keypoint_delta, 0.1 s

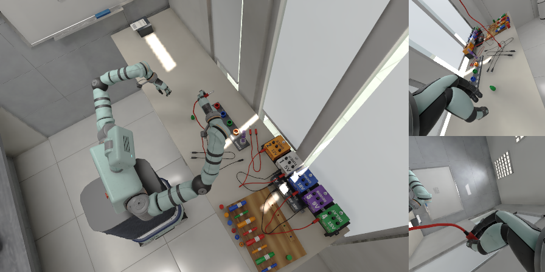R -81 967 642, -2 54 84, -47 -75 47, 9, tips 13 29 104, 18 50 105, 4 51 104. L -345 1287 892, 0 100 0, -94 0 33, 20, tips 12 -23 104, 18 -56 105, 4 -56 105. Base. Camera 1509, -8 90 42, 100 8 0

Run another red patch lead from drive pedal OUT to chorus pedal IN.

R475493535484492504491505494t503516494i499489495m500496498 L500500500495500502504500499t501499500i499500500m500501500 B500500500
